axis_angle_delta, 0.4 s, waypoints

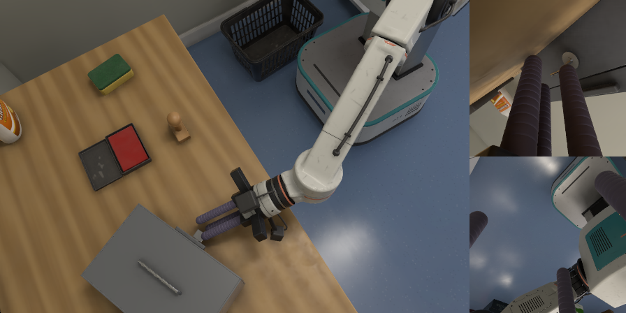R 434 4 241, 0 0 -100, 0 -100 0, 116. L 901 472 29, 92 -18 -36, 33 86 40, 22. Camera 874 705 814, -11 -39 -91, -87 49 -10

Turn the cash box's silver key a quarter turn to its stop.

right position: -0.1 0.0 0.0; rotation: 0.64 -0.76 0.10 0.1
left position: -3.2 -4.2 2.7; rotation: 0.66 0.12 -0.74 0.6; gripper: 7.0
